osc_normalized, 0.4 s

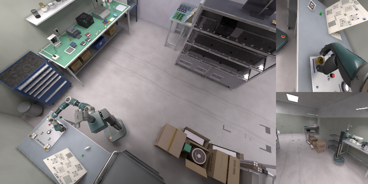R 551 -241 914, 0 0 -100, 7 100 0, 44, tips 15 17 124, 24 76 125, 6 76 125, -10 41 66, -22 39 59. Base. Camera -263 452 2585, -21 -36 -91, -87 49 1

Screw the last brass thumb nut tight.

[0.003, 0.002, 0.000, 0.015, -0.004, 0.400, 0.08, 0.000, 0.000, 0.000, 0.000, 0.000, 0.000, 0.000, 0.000, 0.000, 0.000, 0.000, 0.000, 0.000, 0.000, 0.000, 0.000, 0.000, 0.001]
